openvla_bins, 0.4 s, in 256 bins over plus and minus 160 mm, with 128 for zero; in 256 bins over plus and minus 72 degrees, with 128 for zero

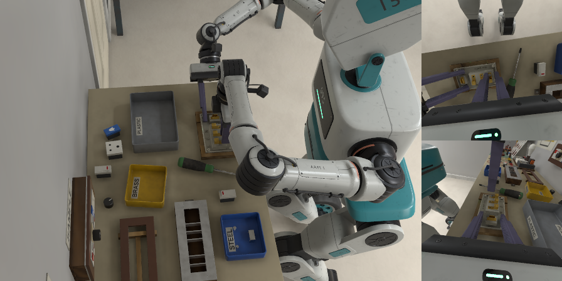R 13 -70 1565, 8 99 -9, -99 7 -12, 50. L 41 -14 1474, -5 60 80, 13 80 -59, 18. Base. Camera 1243, 5 -59 -80

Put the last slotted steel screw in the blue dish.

128 128 128 128 128 128 99 126 135 145 128 128 128 36 128 128 128
